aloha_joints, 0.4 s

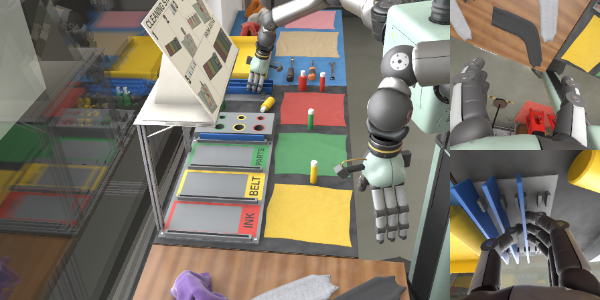R joints 81 88 -113 66 -46 12 3, 391 -754 40, 24 -7 -97, 32 95 1, 0, tips 0 -10 145, 23 7 146, 0 8 147, -23 8 146. L joints 2 131 8 123 -72 38 -138, 380 410 376, 0 0 -100, 0 -100 0, 126, tips 0 76 145, 23 -74 147, 0 -74 147, -23 -74 147. Torso joints 774. Base. Camera 765 1136 1097, -10 -81 -58, -98 17 -7
[0.029, 2.286, 0.140, 2.153, -1.248, 0.671, -2.405, 1.00, 0.000, 0.076, 0.145, 0.023, -0.074, 0.147, 0.000, -0.074, 0.147, -0.023, -0.074, 0.147, 1.418, 1.537, -1.972, 1.159, -0.796, 0.206, 0.055, 0.00, 0.000, -0.010, 0.145, 0.023, 0.007, 0.146, 0.000, 0.008, 0.147, -0.023, 0.008, 0.146, 0.774, 0.000, 0.000, 0.000]

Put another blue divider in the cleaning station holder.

[0.030, 2.286, 0.140, 2.153, -1.248, 0.671, -2.405, 1.00, 0.000, 0.076, 0.145, 0.023, -0.074, 0.147, 0.000, -0.074, 0.147, -0.023, -0.074, 0.147, 1.451, 1.559, -1.933, 1.167, -0.871, 0.196, 0.023, 0.00, 0.000, 0.015, 0.130, 0.023, -0.006, 0.140, 0.000, -0.007, 0.140, -0.023, -0.006, 0.140, 0.774, 0.000, 0.000, 0.000]
